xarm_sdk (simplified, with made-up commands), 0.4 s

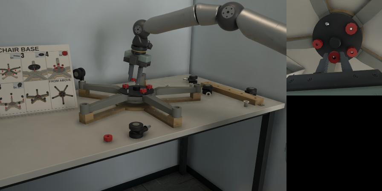R 786 5 124, 17 2 -99, -97 -15 -17, 29. Camera 75 974 427, 54 -79 -30, -82 -57 1
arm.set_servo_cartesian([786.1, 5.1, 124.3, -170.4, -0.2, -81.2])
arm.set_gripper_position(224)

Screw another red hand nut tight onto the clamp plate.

arm.set_servo_cartesian([805.7, -42.6, 123.9, -173.6, -10.3, -39.2])
arm.set_gripper_position(147)
